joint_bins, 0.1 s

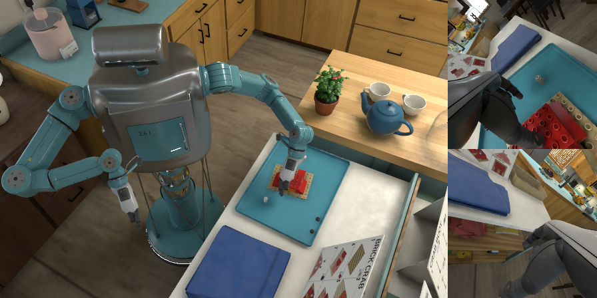R joints 71 45 -90 144 -151 92 -93, 351 -123 983, 0 0 -100, 99 16 0, 54, tips 15 0 124, 16 95 125, 6 43 74. L joints -32 39 35 113 76 -67 -49, 282 439 873, 0 0 -100, -83 56 0, 50, tips 15 -2 125, 15 -91 125, 6 -44 74. Torso joints 366. Base. Camera 1050 115 2130, -62 8 -78, 19 98 -6

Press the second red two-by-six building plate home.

128 128 128 128 128 128 128 146 128 128 128 128 128 128 128 128 128 128 128 127 128 128 129 128 131 128 128 128 128 128 128 128 128 128 128 128 128 128
